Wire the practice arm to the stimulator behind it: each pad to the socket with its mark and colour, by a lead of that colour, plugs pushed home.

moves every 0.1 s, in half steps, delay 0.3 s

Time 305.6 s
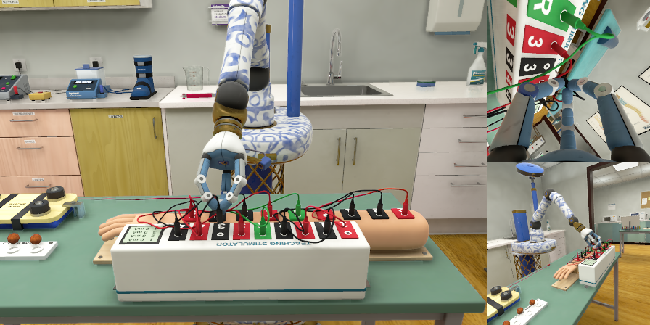C520 R487578405492566425492425435007t500482647i508501643m492501642e503480509

hold
hold
hold
hold
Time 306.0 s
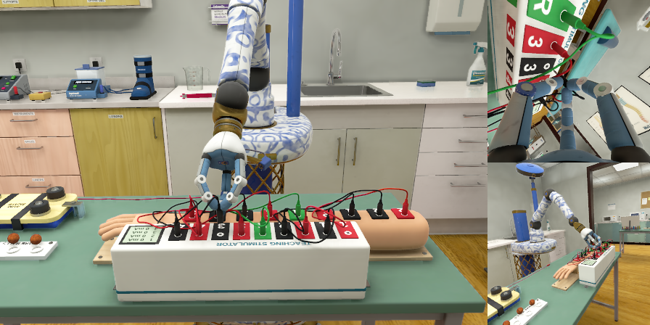C520 R487578405492566425492425435007t500481647i508501643m492501642e503480509

R500506504
R501512509
R503512512
R506506511
R503502508e514500502
Re511500500
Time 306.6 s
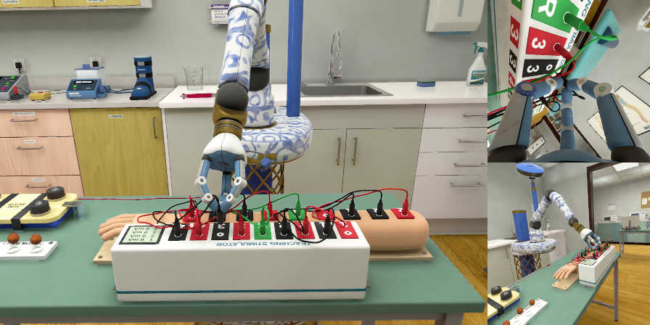C520 R488580406492566425492425435007t500481647i508501643m492501642e504481509

hold
hold
hold
R500500500
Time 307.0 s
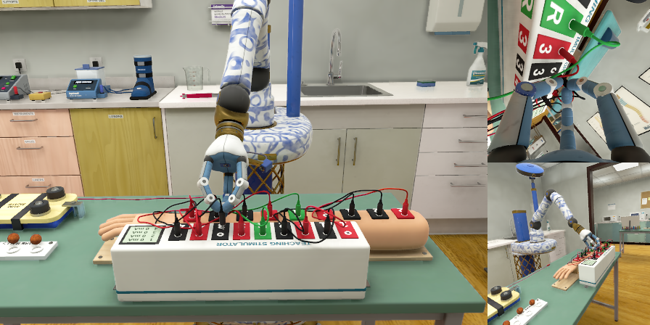C520 R488580407492566425492425435007t500481647i508501643m492501642e506480509

R499502497
R495506496
R494508493
R495508496
R500508500
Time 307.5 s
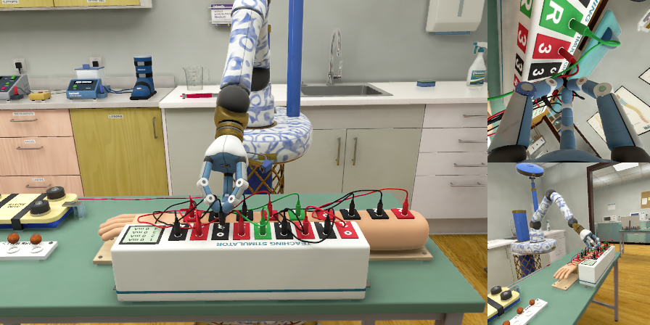C520 R488581407492566425492425435007t500481647i508501643m492501642e506481508

R504508502
hold
R499504502
R499502502
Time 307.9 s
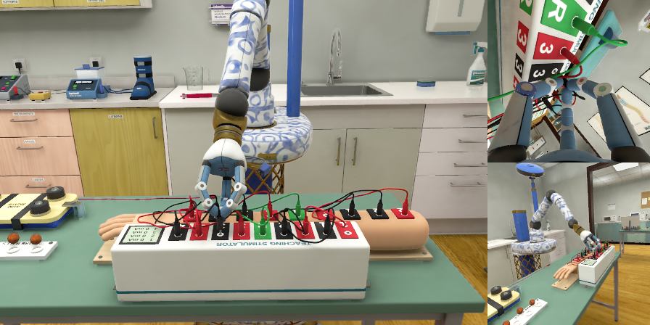C520 R487582406492566425492425435007t500481647i508501643m492501642e506482507

hold
R500502500502500501500
R501506498513500499500
R503510499526500496500
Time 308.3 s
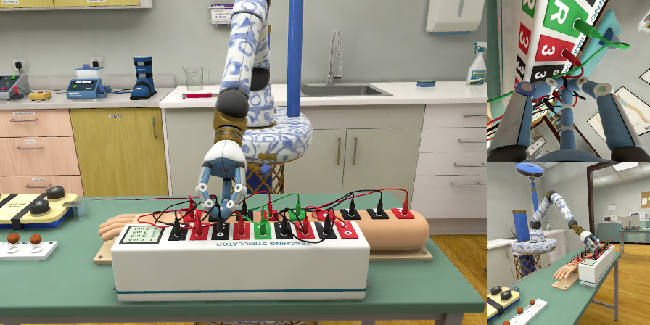C520 R487583406492566425492424435007t500481647i508501643m492501643e506482507

R502510496537500494500
R499508497545500496500
R497510497539500495500
R499512497528500495500i489496493m513495492
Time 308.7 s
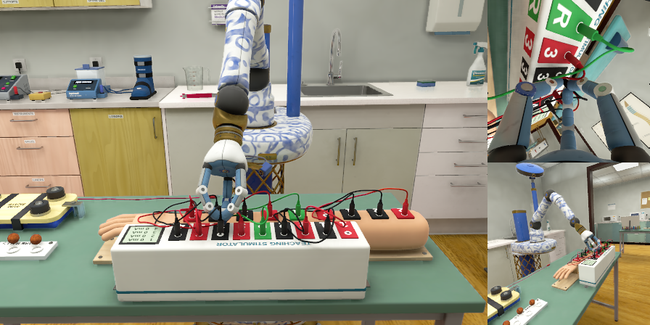C520 R488584407493577437491436423008t500481647i508502643m491503643e497483507

R500512500
R501512503507498499500
hold
R502512501503500499500
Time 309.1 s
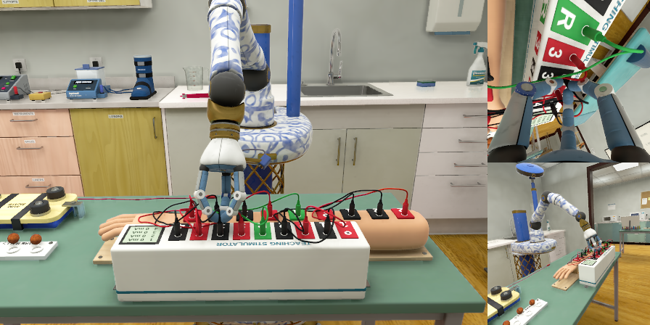C520 R487585406495588454489453412009t500481647i508503643m491504643e489488505

R502510501t500499500i510506504m492505503
R502508501i512508505m489507504
R501502498t500498500i514509505m488507504
R501494498i510506503m493505502
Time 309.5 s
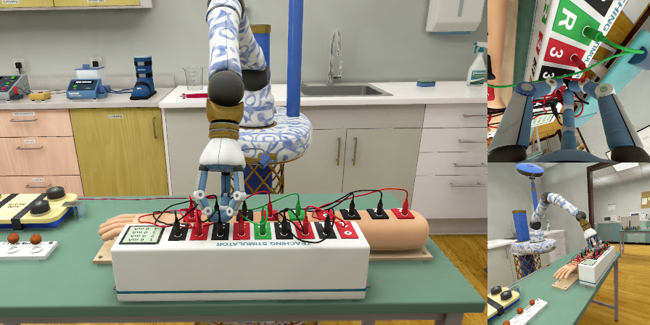C520 R487585407495589455490454412010t500481646i508504643m491505644e489488505

R500492500i502501500m499501500
Ri497498499m502499499
R498492499m502498500
R499480502t500501500
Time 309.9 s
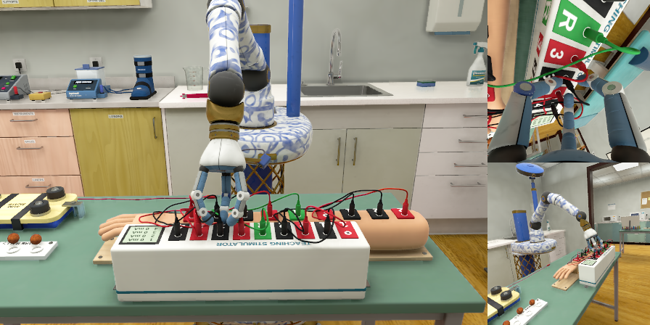C520 R487585407495589455490455411029t500480646i521513648m480512647e489488504

R501466507
R500450515502502501500
R496440529506508501500
R485450559517520496500
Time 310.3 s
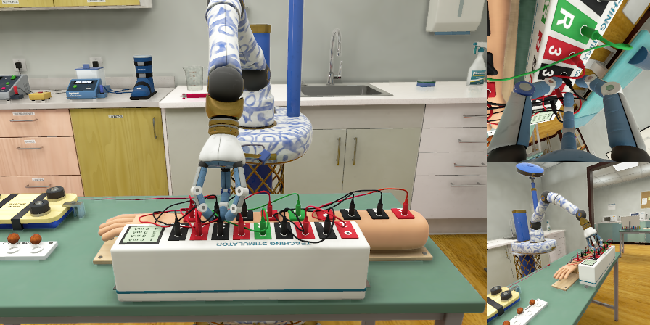C520 R487580408495589455490455411025t500480646i518510647m482510647e489486506

R475468587529532493500
R468486599535538489500
R467500597536540487500
R467512597535540485500
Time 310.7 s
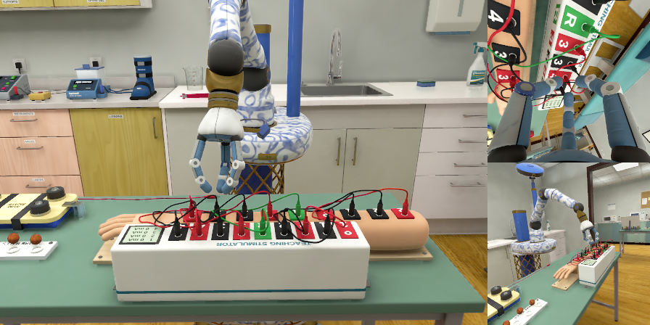C520 R484570422492595470473469409024t500481646i518510647m482510647e490478514

R465518596533540484500
R465522596532540481500
R466526594531540479500
R465530592530540476500
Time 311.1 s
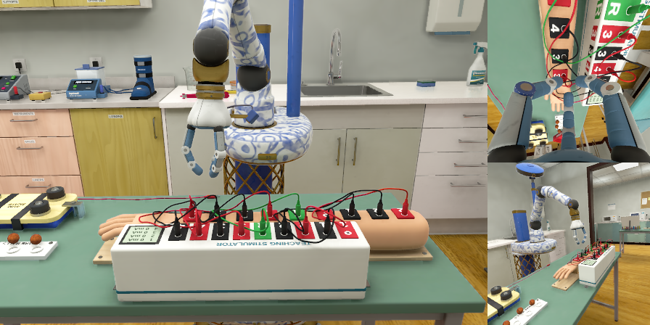C520 R478572441496600492448491415024t500481646i518510647m482510647e488474519

R464534593529542473500
R464538593525542472500
R467540592523540471500
R467542592520538469500
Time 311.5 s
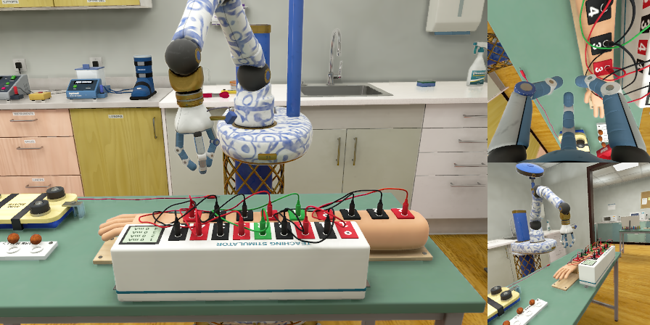C520 R470579464517598513424522439024t500481646i518510647m482510647e481475521

R467544592518540469500
R469548593514540467500
R470552594512538466500
R473560593511538465500e414546537
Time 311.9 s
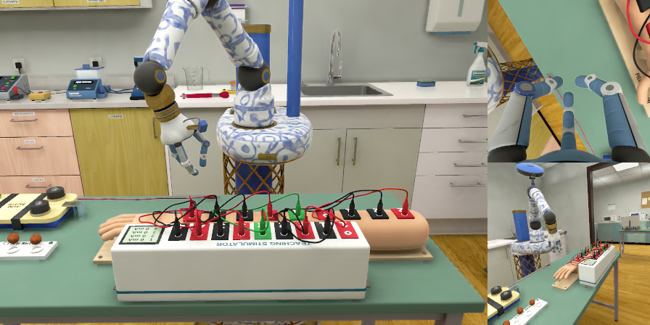C520 R465587482540590517418544464024t500481646i518510647m482510647e468478525

R477566590508538466500
R485566574503532473500
R498566556502524481500
R511558531500512489500
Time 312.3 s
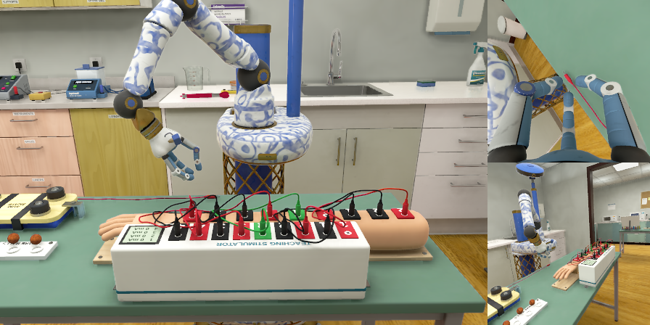C520 R459601504568573506427568494024t500481646i518510647m482510647e451488532

R515546511500504496500
R513532501
R509520499
R504510500
